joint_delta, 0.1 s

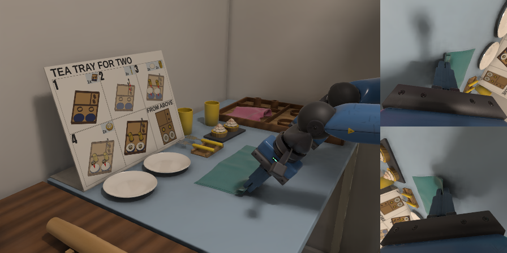R joints -44 -9 96 -30 -66 -31, 418 -31 25, 57 -8 -82, -81 12 -58, 4. L joints 1 -16 102 7 -52 -103, 453 201 26, 57 -9 -82, 81 -12 57, 2. Torso joints 742. Base. Camera 278 885 411, 42 -85 -33, -90 -44 0

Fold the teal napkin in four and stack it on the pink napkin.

R501500501501498499515 L501499501499500500520 B500500500
